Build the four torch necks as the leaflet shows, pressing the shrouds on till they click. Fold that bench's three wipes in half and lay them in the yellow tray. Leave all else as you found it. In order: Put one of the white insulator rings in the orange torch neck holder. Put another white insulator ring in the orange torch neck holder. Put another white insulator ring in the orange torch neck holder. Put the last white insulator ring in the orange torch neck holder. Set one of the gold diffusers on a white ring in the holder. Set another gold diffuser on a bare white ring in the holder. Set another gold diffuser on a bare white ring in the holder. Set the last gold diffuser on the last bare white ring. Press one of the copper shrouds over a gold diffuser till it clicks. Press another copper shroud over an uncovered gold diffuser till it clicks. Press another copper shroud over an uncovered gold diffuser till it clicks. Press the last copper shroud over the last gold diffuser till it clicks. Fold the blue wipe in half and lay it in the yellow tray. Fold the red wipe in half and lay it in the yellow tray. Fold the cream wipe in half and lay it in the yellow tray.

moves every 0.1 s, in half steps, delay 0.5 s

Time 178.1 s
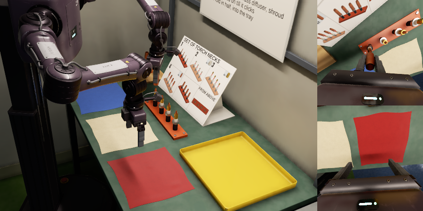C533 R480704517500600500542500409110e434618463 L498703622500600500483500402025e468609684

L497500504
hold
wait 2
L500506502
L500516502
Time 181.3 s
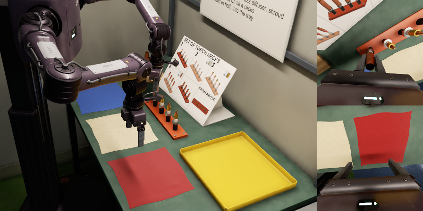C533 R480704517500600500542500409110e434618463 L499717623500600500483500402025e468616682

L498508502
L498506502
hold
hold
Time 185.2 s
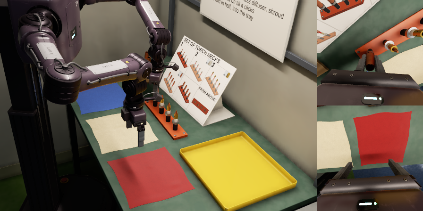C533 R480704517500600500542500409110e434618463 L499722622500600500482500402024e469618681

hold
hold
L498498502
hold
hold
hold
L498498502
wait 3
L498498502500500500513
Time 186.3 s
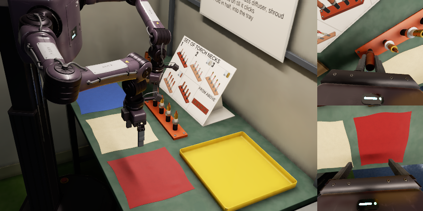C533 R480704517500600500542500409110e434618463 L499722622500600500482500402024e469618681

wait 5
L498498500
L498488502
L498472502
L498450502
L497434504
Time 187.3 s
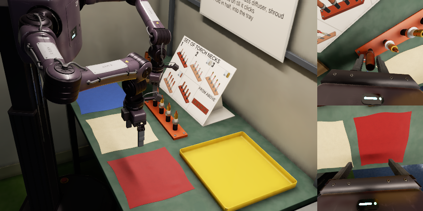C533 R480704517500600500542500409110e434618463 L499722623500600500482500402037e469618681

L494430511
L489436525
L480462553e468478541
L472488576e453486557
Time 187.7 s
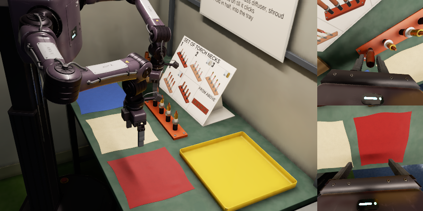C533 R480704517500600500542500409110e434618463 L499718623500600500482500402037e469617682

L468500588
L470504590
L470504590500498500500
L470504590
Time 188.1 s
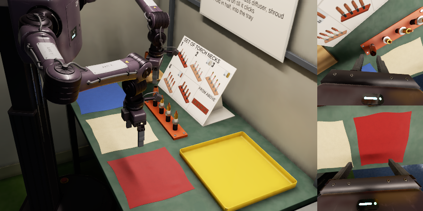C533 R480704517500600500542500409110e434618463 L497703629500600500482500402037e463610690

L475504591
L482504590
L492506590
L502508592
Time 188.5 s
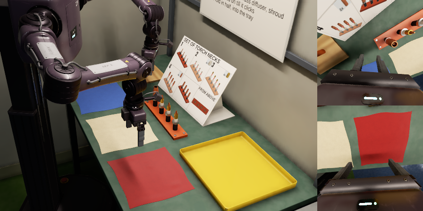C533 R480704517500600500542500409110e434618463 L491704646500600500482500402037e452609700

L506506592
L508506593
L506506592
L506506592
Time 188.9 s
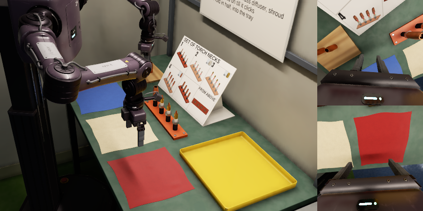C533 R480704517500600500542500409110e434618463 L486705667500600500482500402037e434610710

L506506591
L505512586
L502532565
L501550539502500500500
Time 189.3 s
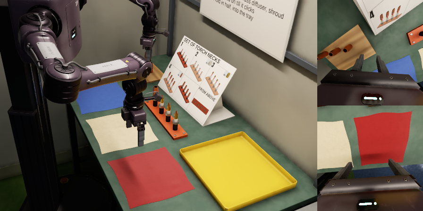C533 R480704517500600500542500409110e434618463 L488707688500600500482500402037e425611713

L499562516e534506494
L499562504e534502492
L498544500e526504490
L496526497
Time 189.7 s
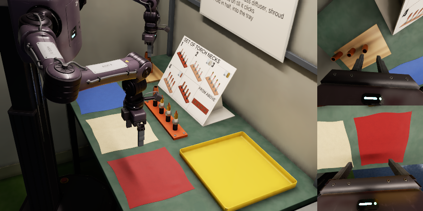C533 R480703517500600500542500409110e434618463 L490710708500600500483500402037e422611714

L494522497
L498522498
L498522498
L498522498
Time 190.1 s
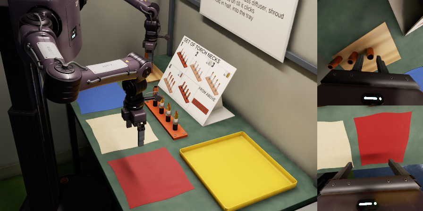C533 R480704517500600500542500409110e434618463 L490724711499600500482500402037e428612712

L498520498
L496516499
L498510498
L498504498
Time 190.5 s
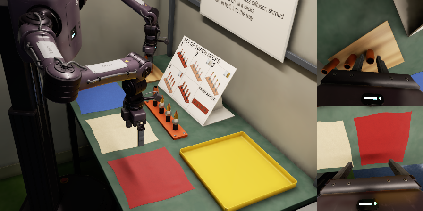C533 R480704517500600500542500409110e434618463 L490729711500600500483500402037e430613711

L498500500
hold
hold
hold
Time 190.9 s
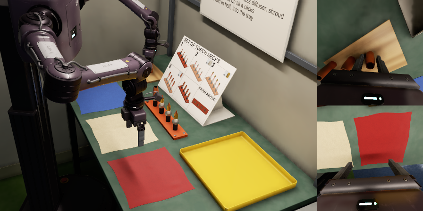C533 R480704517500600500542500409110e434618463 L490734711500600500483500402037e433615710

hold
hold
L497496495
hold
hold
L498498498500500500497
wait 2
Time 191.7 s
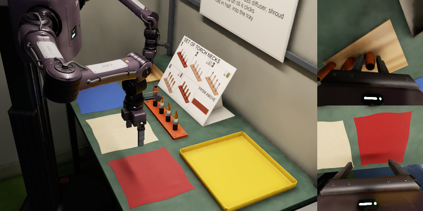C533 R480704517500600500542500409110e434618463 L490734711500600500483500402037e433615710

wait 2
L498498500500500500497
hold
L498498498500500500497
hold
L498498498500500500497
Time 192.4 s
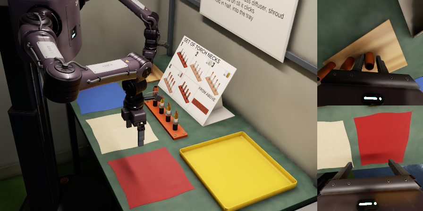C533 R480704517500600500542500409110e434618463 L490734711500600500483500402034e433615710

hold
L498498498500500500497
hold
hold
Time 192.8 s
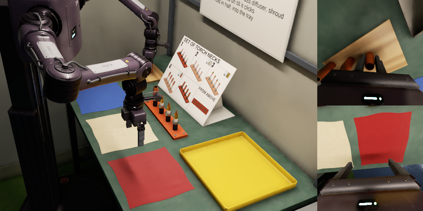C533 R480704517500600500542500409110e434618463 L490734711500600500483500402029e433615710

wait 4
L496488497
L496474497
L498452500
L498432500
L498418498
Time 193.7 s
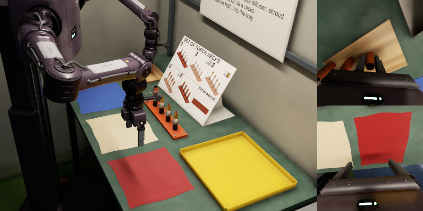C533 R480704517500600500542500409110e434618463 L490734711499600500483500402026e433615710

L497412495
L497420481500500500500
L497436463
L495460438
